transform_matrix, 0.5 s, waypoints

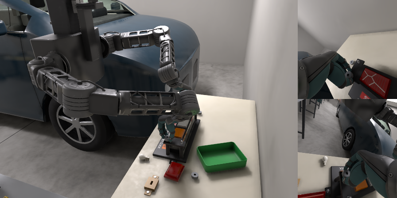R 541 -170 964, 3 2 -100, -83 56 -1, 18, tips 15 30 124, 24 64 126, 6 63 125, -10 43 56. L 540 131 966, -1 0 -100, -50 -87 1, 18, tips 16 -29 124, 25 -61 125, 6 -63 125, -10 -43 56. Base. Camera 770 -866 1517, -36 82 -45, 93 37 -6
right matrix: -0.562 -0.827 0.026 0.541 -0.827 0.563 0.016 -0.170 -0.027 -0.012 -1.000 0.964; gripper: 0.018; thumb: 0.015 0.030 0.124; index: 0.024 0.064 0.126; middle: 0.006 0.063 0.125; ring: -0.010 0.043 0.056
left matrix: 0.868 -0.496 -0.005 0.540 -0.496 -0.868 -0.003 0.131 -0.003 0.005 -1.000 0.966; gripper: 0.018; thumb: 0.016 -0.029 0.124; index: 0.025 -0.061 0.125; middle: 0.006 -0.063 0.125; ring: -0.010 -0.043 0.056
base: 0.000 0.000 0.000

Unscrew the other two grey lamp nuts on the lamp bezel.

right matrix: -0.348 -0.937 0.012 0.539 -0.937 0.348 0.006 -0.171 -0.010 -0.009 -1.000 0.962; gripper: 0.004; thumb: 0.015 0.041 0.121; index: 0.023 0.056 0.123; middle: 0.006 0.058 0.123; ring: -0.010 0.042 0.057
left matrix: 0.960 -0.280 0.000 0.539 -0.280 -0.960 0.006 0.131 -0.002 -0.006 -1.000 0.966; gripper: 0.003; thumb: 0.018 -0.040 0.121; index: 0.022 -0.054 0.123; middle: 0.006 -0.058 0.123
